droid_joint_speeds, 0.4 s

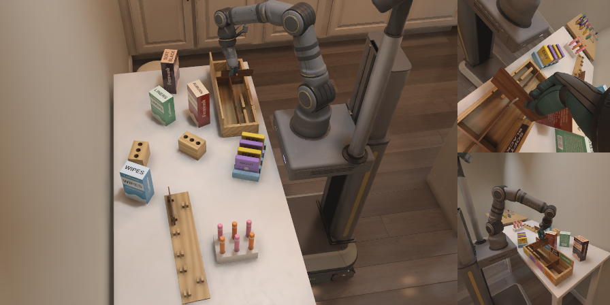R joints 62 21 16 98 8 81 -140, 309 -258 169, -2 -25 -97, -5 97 -25, 0, tips 14 33 104, 17 43 105, 3 43 105. Torso joints 575. Base. Camera 538 1160 1373, -10 -64 -76, -99 14 1

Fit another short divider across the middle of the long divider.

[0.00, 0.01, 0.00, -0.01, 0.00, 0.00, -0.01, 1.00, 0.000, 0.000, 0.000, 0.000, 0.000, 0.000, 0.000, 0.000, 0.000, 0.000, -0.001, -0.026, 0.002]
